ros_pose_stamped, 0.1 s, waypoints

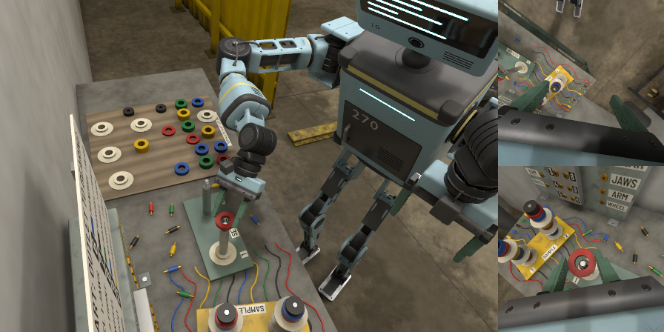R 636 -92 1016, 62 20 -76, 30 -96 -1, 49. L 506 268 1259, 0 0 -100, 0 100 0, 110. Base. Camera 985 259 1755, -51 -44 -74, -72 69 9
right_pose: {position: {x: 0.6362, y: -0.0923, z: 1.0162}, orientation: {x: -0.927, y: -0.139, z: -0.344, w: 0.056}}
right_gripper: {position: 0.0486}
left_pose: {position: {x: 0.5064, y: 0.2680, z: 1.2592}, orientation: {x: 0.000, y: 1.000, z: -0.001, w: 0.001}}
left_gripper: {position: 0.1100}
base: {forward: 0.0000, left: 0.0000, turn_left: 0.000}

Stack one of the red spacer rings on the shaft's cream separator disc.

right_pose: {position: {x: 0.6361, y: -0.0924, z: 0.9963}, orientation: {x: -0.927, y: -0.139, z: -0.344, w: 0.056}}
right_gripper: {position: 0.0391}
left_pose: {position: {x: 0.5062, y: 0.2680, z: 1.2586}, orientation: {x: -0.001, y: 1.000, z: -0.001, w: 0.000}}
base: {forward: -0.0001, left: 0.0005, turn_left: 0.000}
